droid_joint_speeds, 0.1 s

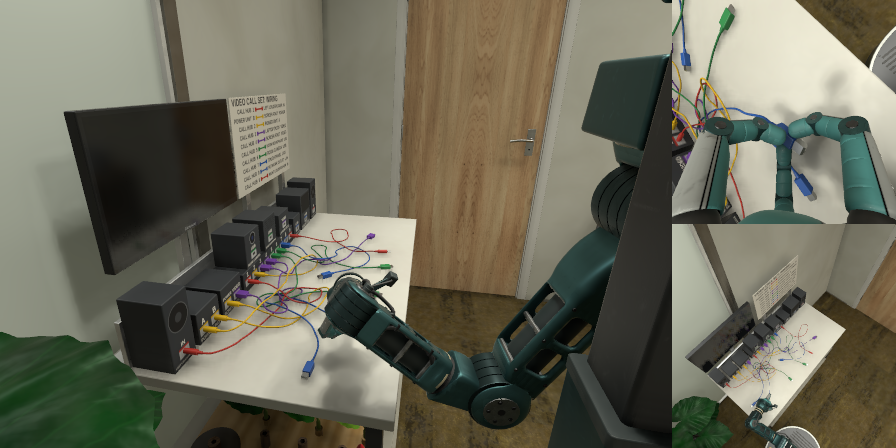R joints -98 21 108 -73 -99 -129, 202 415 54, 50 10 -86, -84 -18 -51, 11, tips 0 -7 129, 13 7 135, -17 10 137. Torso joints 547. Base. Camera -454 284 535, 91 22 -35, 23 -97 -1

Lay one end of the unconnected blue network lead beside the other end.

[0.02, 0.00, 0.01, 0.02, 0.01, 0.00, 1.00, 0.000, 0.000, 0.000, 0.000, 0.000, 0.000, 0.000, 0.000, 0.000, 0.000, -0.122, 0.000, 0.00]
